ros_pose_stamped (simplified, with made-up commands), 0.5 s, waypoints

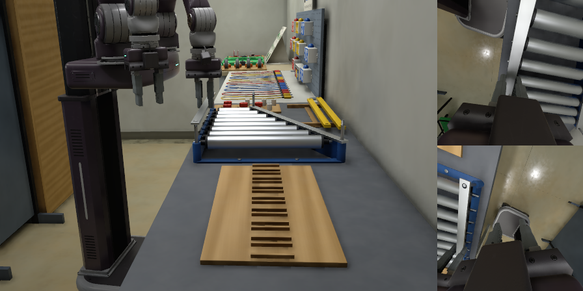R 220 -391 147, 0 0 -100, -79 -61 0, 40. L 315 -213 105, 0 0 -100, 99 12 0, 19. Base. Camera 598 -1358 325, -20 94 -28, 98 20 -3
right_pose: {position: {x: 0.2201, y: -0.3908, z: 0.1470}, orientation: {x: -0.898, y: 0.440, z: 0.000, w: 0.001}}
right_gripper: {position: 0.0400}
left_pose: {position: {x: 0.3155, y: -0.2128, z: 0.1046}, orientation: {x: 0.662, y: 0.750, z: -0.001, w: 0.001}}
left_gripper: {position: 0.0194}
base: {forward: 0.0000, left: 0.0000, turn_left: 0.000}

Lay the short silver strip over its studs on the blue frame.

right_pose: {position: {x: 0.2206, y: -0.3912, z: 0.1470}, orientation: {x: -0.898, y: 0.440, z: 0.000, w: 0.001}}
left_pose: {position: {x: 0.3154, y: -0.2132, z: 0.0943}, orientation: {x: 0.662, y: 0.750, z: 0.001, w: 0.002}}
left_gripper: {position: 0.0004}
base: {forward: -0.0001, left: 0.0003, turn_left: 0.000}
